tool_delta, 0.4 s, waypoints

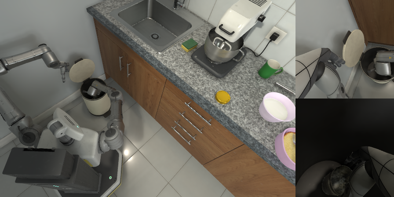R -385 1583 920, -8 98 -16, 27 18 95, 94, tips 10 -4 134, 25 106 135, 7 107 135, -11 106 131. L -516 1085 805, 5 97 -24, 17 -24 -96, 104, tips 9 10 133, 25 -112 135, 6 -113 135, -11 -113 132. Camera 1744, 7 86 50, 100 -8 0

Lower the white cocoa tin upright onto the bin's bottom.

R503484412500500500503t500498500i500502500m500500500r500502500 L500500500500500500500t500500500
